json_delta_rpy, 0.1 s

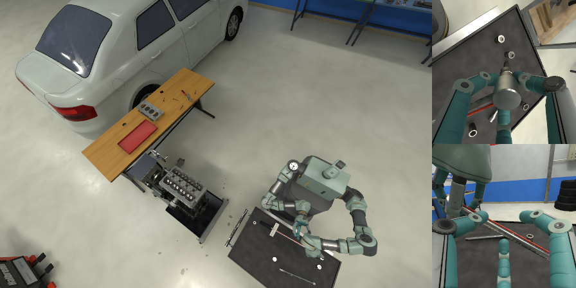R 463 47 1029, 97 23 10, 25 -79 -56, 53, tips 0 -35 146, 30 17 147, -30 17 146. L 505 167 1033, 1 48 -87, 1 87 48, 15, tips 0 22 145, 12 -8 145, -9 -6 145. Base. Camera 783 -302 2515, -36 -35 -87, -58 81 -9

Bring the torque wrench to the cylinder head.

{"right": {"position": {"x": 9.8, "y": -15.7, "z": 0.8}, "rotation": {"roll": 1.0, "pitch": 3.0, "yaw": -1.3}, "grip": 0.38}, "left": {"grip": 0.00}}
